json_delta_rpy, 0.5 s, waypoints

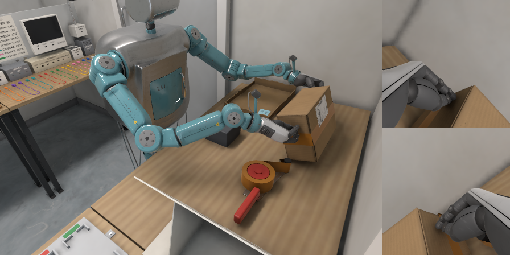R 696 34 166, 34 90 -27, 87 -41 -28, 0, tips 12 51 120, 23 47 124, 3 54 126. L 699 323 169, 60 -78 -15, -75 -62 21, 0, tips 12 -51 122, 22 -51 126, 4 -55 126. Base. Camera 854 -673 645, -54 62 -57, 78 62 -6

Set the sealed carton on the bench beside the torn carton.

{"right": {"position": {"x": 50.0, "y": 14.3, "z": 0.0}, "rotation": {"roll": 0.1, "pitch": -0.6, "yaw": 0.5}, "grip": 0.01, "thumb": {"thumb_x": 0.7, "thumb_y": -6.7, "thumb_z": 1.5}, "index": {"index_x": 0.5, "index_y": 2.4, "index_z": 0.9}, "middle": {"middle_x": 0.5, "middle_y": -2.0, "middle_z": -1.1}}, "left": {"position": {"x": 53.4, "y": -6.0, "z": -2.0}, "rotation": {"roll": -0.5, "pitch": -0.2, "yaw": -0.6}, "thumb": {"thumb_x": 3.3, "thumb_y": 1.8, "thumb_z": 1.1}, "index": {"index_x": -1.4, "index_y": 5.5, "index_z": -1.8}, "middle": {"middle_x": 0.9, "middle_y": 6.6, "middle_z": -2.9}}, "base": {"forward": -0.4, "left": -0.3, "turn_left": 0.0}}
